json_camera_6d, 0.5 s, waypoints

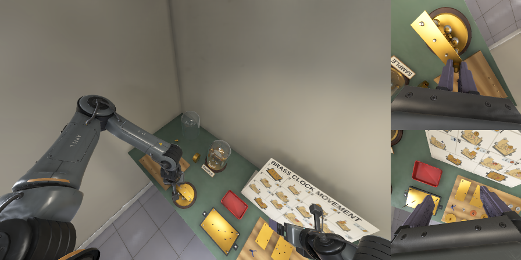R 341 366 498, 6 36 93, 97 18 -13, 94. L -100 287 711, 0 58 81, -100 2 -1, 15. Base. Camera 880, 0 -59 -81
{"right": {"position": [0.341, 0.366, 0.498], "rotation": [0.217, -0.915, 0.342, 0.975, 0.182, -0.131], "gripper": 0.094}, "left": {"position": [-0.100, 0.287, 0.711], "rotation": [0.021, 0.812, -0.583, -1.000, 0.018, -0.011], "gripper": 0.015}, "base": [0.000, 0.000, 0.000]}

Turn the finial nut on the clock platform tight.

{"right": {"position": [0.341, 0.367, 0.498], "rotation": [0.217, -0.914, 0.342, 0.975, 0.182, -0.131], "gripper": 0.094}, "left": {"position": [-0.100, 0.288, 0.712], "rotation": [0.281, 0.779, -0.561, -0.960, 0.228, -0.163], "gripper": 0.030}, "base": [0.000, 0.000, 0.000]}
